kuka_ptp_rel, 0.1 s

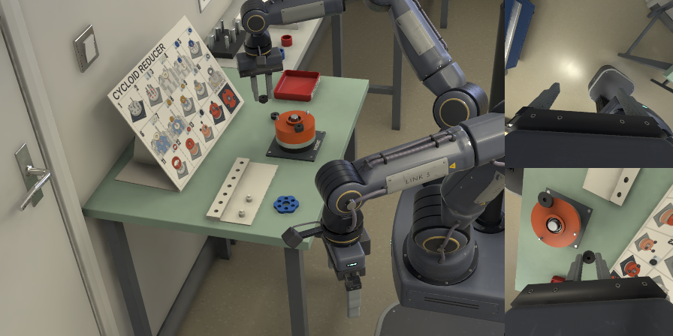R joints 11 39 31 68 -39 85 -96, 560 -215 134, 0 0 -100, 89 46 0, 23. L joints 7 -21 -27 104 -26 84 -4, 202 461 200, 0 0 -100, 47 -88 0, 110. Torso joints 405. Base. Camera -10 1367 1186, 29 -74 -61, -95 -30 -9

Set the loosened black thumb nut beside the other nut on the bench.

R: PTP_REL {A1 -0.50, A2 0.38, A3 -0.81, A4 -1.06, A5 0.36, A6 0.28, A7 3.08}
R: GRIP(12.4)
